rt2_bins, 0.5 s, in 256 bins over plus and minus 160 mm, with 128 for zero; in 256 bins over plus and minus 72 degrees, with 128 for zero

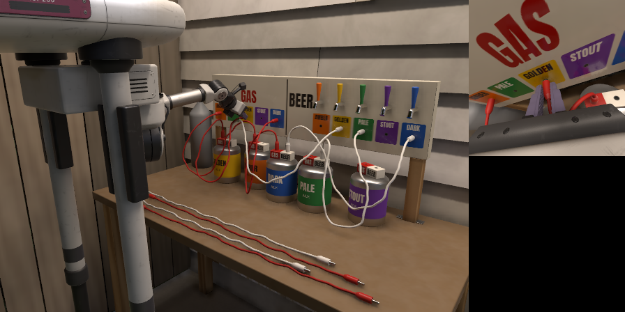R 943 286 291, 82 15 -55, 1 -97 -24, 14. Base. Camera -215 -724 539, 71 65 -27, 67 -74 -1

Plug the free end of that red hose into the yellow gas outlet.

0 140 129 126 128 126 127 254 128 128 128
